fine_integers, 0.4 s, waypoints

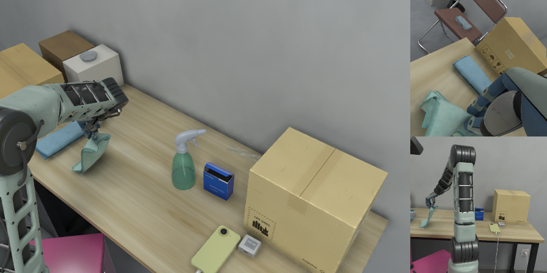R 369 432 146, 0 0 -100, -79 62 0, 3, tips 11 27 105, 17 42 105, 4 44 106, -11 39 102, -23 40 91. Camera 618 -476 976, 9 72 -69, 99 -12 0
36884,43152,14620,13773,-28232,-81,320,1145,2700,10507,1653,4199,10531,361,4362,10602,-1063,3875,10205,-2347,3987,9128

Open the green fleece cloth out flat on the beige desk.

40319,40449,8925,13923,-28503,1174,0,1384,4279,10023,1637,3271,10140,380,3879,10411,-1041,3818,10261,-2343,3991,9128
